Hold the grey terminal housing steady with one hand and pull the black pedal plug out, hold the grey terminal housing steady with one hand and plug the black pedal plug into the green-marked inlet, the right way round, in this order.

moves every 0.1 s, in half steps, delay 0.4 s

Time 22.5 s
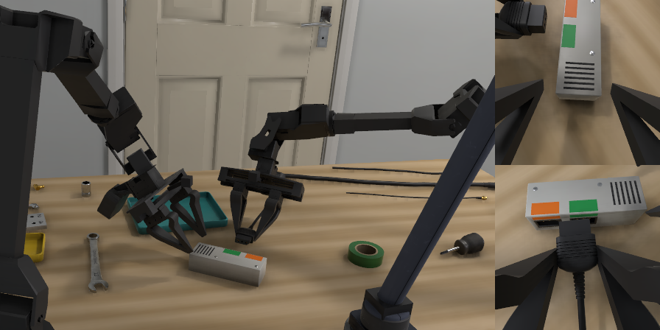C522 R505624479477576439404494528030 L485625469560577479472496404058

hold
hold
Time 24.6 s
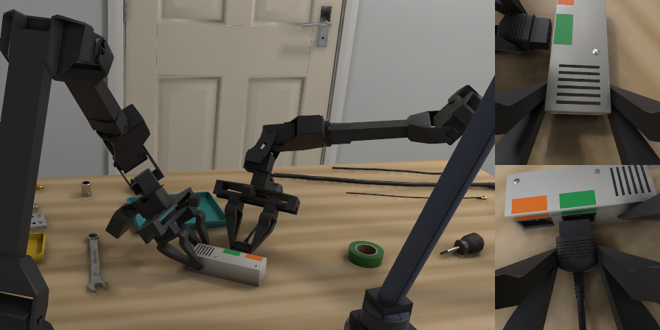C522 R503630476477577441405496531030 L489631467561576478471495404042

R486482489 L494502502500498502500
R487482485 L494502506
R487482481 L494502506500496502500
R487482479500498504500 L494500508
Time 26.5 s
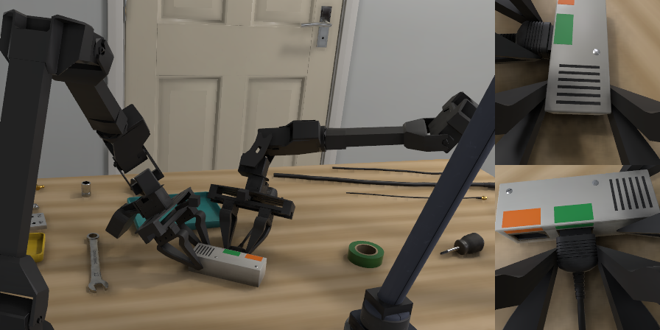C522 R501630473478577440404495529030 L489631467561576478471495404042

R498442334492482510500
R498440334492484512500
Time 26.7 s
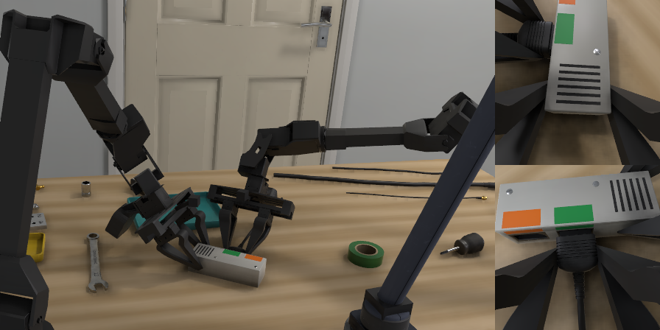C522 R501630473478577440404495529030 L488631467561576478472495404042

hold
hold
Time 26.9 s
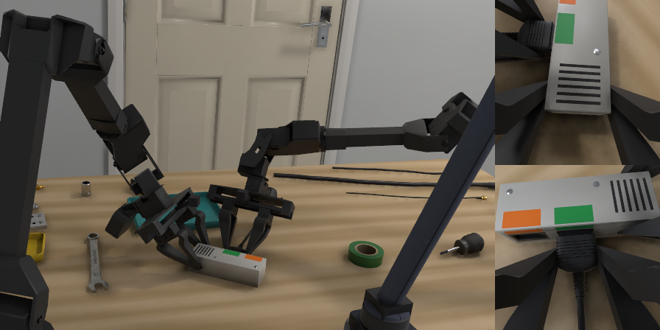C522 R501630473478577440404495529030 L488631467561576478472495404042

R496438336492478510500
hold
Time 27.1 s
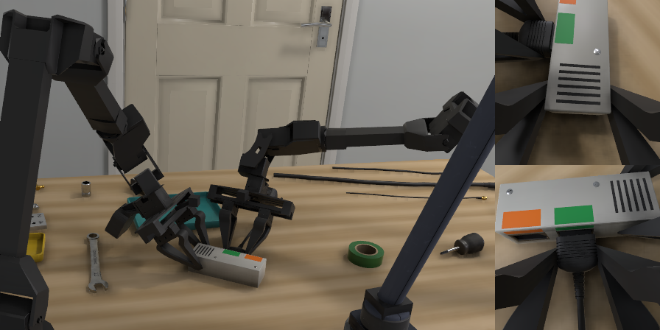C522 R501630473477577441405495530030 L488631467561576478472495404042

hold
R496452338492472508500
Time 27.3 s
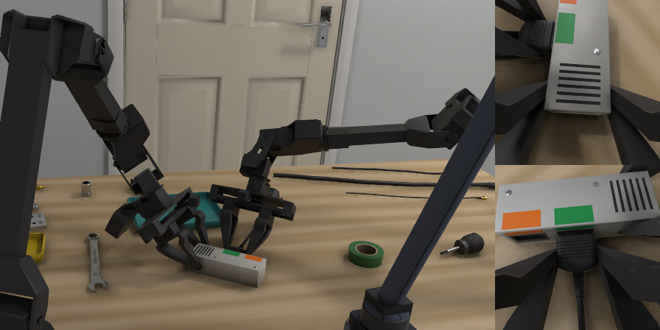C522 R501630472476577441405495532030 L488631467561576478472495404042

R498460340494468508500
R498454342492474510500
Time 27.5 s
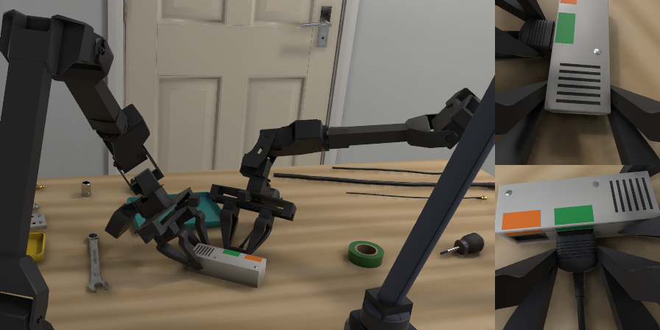C522 R501630472476577441405495532030 L488631467561576478472495404042

R498446342492482512500
R498454344492480510500
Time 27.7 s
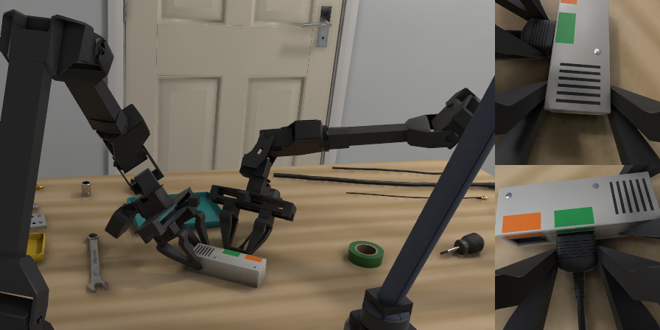C522 R501630472476577441405496532030 L488631467561576478472495404042

R500464346494476508500
R500466346
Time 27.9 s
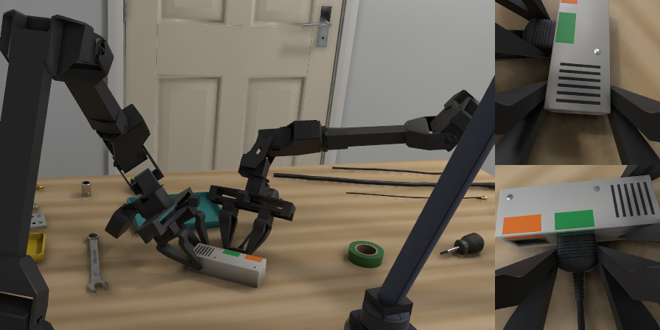C522 R501630471477577441405496531030 L488631467561576478472495404042

hold
hold
